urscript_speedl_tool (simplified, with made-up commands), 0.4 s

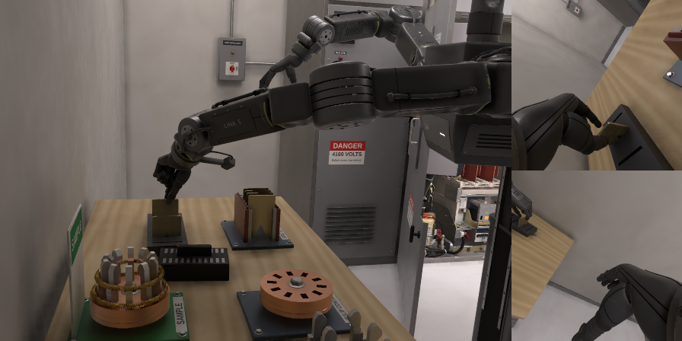R 73 90 1373, 0 100 0, -100 0 6, 81, tips 13 -10 103, 18 89 104, 3 90 105, -11 90 102, -24 88 86. L -174 293 992, -35 94 -3, 30 9 -95, 6, tips 12 -26 105, 13 -53 105, 6 -36 62, -9 -34 55, -18 -33 50. Base. Camera 1220, 1 22 97, 100 -4 0

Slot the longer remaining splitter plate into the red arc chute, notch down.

right: speedl(in_tool([0.000, 0.000, 0.000, 0.00, 0.00, 0.00]), a=5)
right: rq_move(0)
right: set_thumb([0.000, 0.000, 0.000])
right: set_index([0.000, 0.000, 0.000])
right: set_middle([0.000, 0.000, 0.000])
right: set_ring([0.000, 0.000, 0.000])
right: set_little([0.000, 0.000, 0.000])
left: speedl(in_tool([0.000, 0.000, 0.001, 0.00, 0.00, 0.00]), a=5)
left: rq_move(247)
left: set_thumb([0.000, -0.011, 0.000])
left: set_index([0.001, 0.007, 0.000])
left: set_middle([0.000, 0.000, 0.000])
left: set_ring([0.000, 0.000, 0.000])
left: set_little([0.000, 0.000, 0.000])
set_base([0.000, 0.000, 0.000])
